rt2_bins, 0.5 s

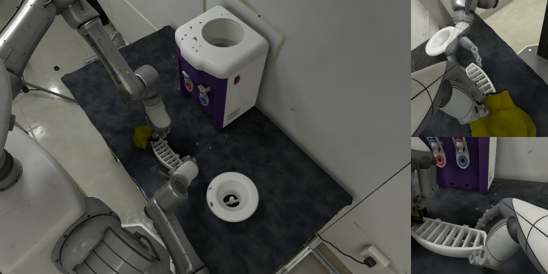R 441 -26 30, 11 56 -82, 98 -19 0, 39, tips 14 23 134, 24 77 136, 7 78 136, -12 71 131. L 467 109 90, -6 22 -97, 19 96 21, 1, tips 16 -37 135, 24 -54 136, 6 -54 137, -11 -51 131. Base. Camera 100 -424 1088, 41 32 -85, 64 -77 1

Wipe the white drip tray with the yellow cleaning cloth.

0 128 128 128 128 128 128 197 128 128 128 128 128 128 128 128 128 128 128 128 121 103 113 129 128 128 255 128 131 130 129 126 129 128 128 128 128 128 128 128 128 128
